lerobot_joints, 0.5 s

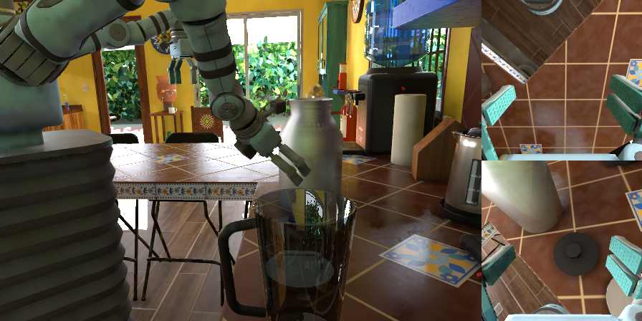R joints -44 123 116 -13 -20 -33, 472 -359 1094, 72 13 -68, -5 -97 -24, 120. L joints 101 0 13 0 -114 0, 552 212 1270, 0 0 -100, 0 100 0, 120. Torso joints 474. Camera -58 -906 1289, 59 78 -23, 79 -61 -4
{"right_j1.pos": -43.7, "right_j2.pos": 123.4, "right_j3.pos": 116.1, "right_j4.pos": -12.8, "right_j5.pos": -20.5, "right_j6.pos": -32.7, "right_grip.pos": 100, "left_j1.pos": 101.4, "left_j2.pos": 0.0, "left_j3.pos": 13.1, "left_j4.pos": 0.0, "left_j5.pos": -114.3, "left_j6.pos": 0.0, "left_grip.pos": 100, "t1.pos": 473.7}

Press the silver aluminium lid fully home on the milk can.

{"right_j1.pos": -41.0, "right_j2.pos": 99.2, "right_j3.pos": 132.2, "right_j4.pos": 7.6, "right_j5.pos": -58.5, "right_j6.pos": -60.3, "right_grip.pos": 100, "left_j1.pos": 101.8, "left_j2.pos": 0.1, "left_j3.pos": 12.1, "left_j4.pos": 0.0, "left_j5.pos": -113.7, "left_j6.pos": -0.1, "left_grip.pos": 100, "t1.pos": 473.7}
